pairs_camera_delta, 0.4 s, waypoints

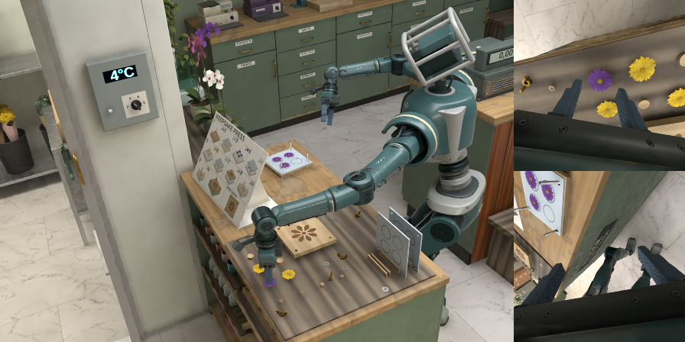R 307 -220 2270, -11 99 -1, 35 5 94, 110. L 39 311 1578, 9 83 55, 3 -55 83, 52. Base. Camera 2034, -9 -84 -54

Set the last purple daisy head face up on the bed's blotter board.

R: position x=+0 y=+0 z=+0 | L: position x=+1 y=+24 z=+16 rotation rx=-0.2 ry=-0.1 rz=+0.2 | base forward=+0 left=+0 turn_left=+0.0
